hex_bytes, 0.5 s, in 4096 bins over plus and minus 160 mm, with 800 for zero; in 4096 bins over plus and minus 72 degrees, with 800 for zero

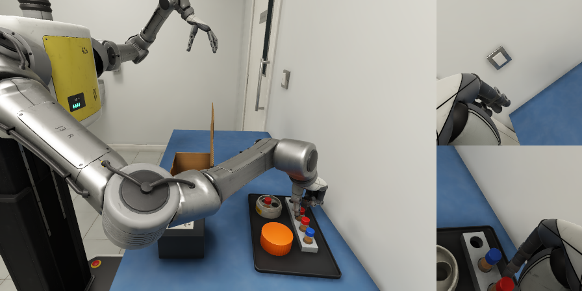R 261 424 535, 0 100 0, 80 0 60, 10, tips 15 30 134, 17 66 136, 7 47 80, -11 44 71. L -79 16 1172, 0 100 0, -100 0 -3, 104, tips 9 10 133, 25 -112 135, 6 -113 135, -11 -113 131. Base. Camera 480, 2 40 92, 100 -4 0

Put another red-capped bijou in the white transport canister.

8167FB5C4800800800FFF7F78797D68187627BF8018007CA8008007D8800800800800800800000800800800800800800800800800800800800800800800
